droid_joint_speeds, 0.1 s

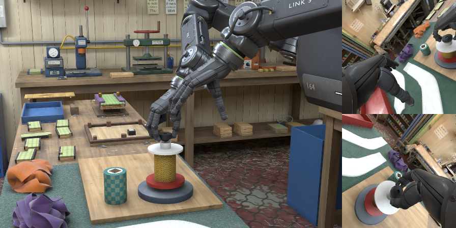R joints 114 31 -126 112 59 -52 87, 534 -86 166, -1 -1 -100, 99 14 -1, 33, tips 12 17 105, 20 64 105, 5 62 105, -8 34 48, -18 33 44. L joints 125 45 -122 113 81 -50 52, 535 135 266, 0 0 -100, -94 34 0, 81, tips 13 10 103, 18 -89 104, 3 -90 105, -11 -90 102, -24 -88 86. Torso joints 721. Base. Camera 852 908 459, -31 -92 -22, -95 32 0

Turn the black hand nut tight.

[-0.03, 0.22, -0.08, -0.43, 1.89, 1.09, -3.54, 0.51, 0.000, 0.000, 0.000, 0.000, 0.000, 0.000, 0.000, 0.000, 0.000, 0.000, 0.010, 0.023, 0.000, 0.000, 0.000, 0.00, 0.00, 0.00, 0.00, 0.00, 0.00, 0.00, 0.00, 0.000, 0.000, 0.000, 0.000, 0.000, 0.000, 0.000, 0.000, 0.000, 0.000, 0.000, 0.000, 0.000, 0.000, 0.000, -0.001, 0.000, 0.000, 0.00]
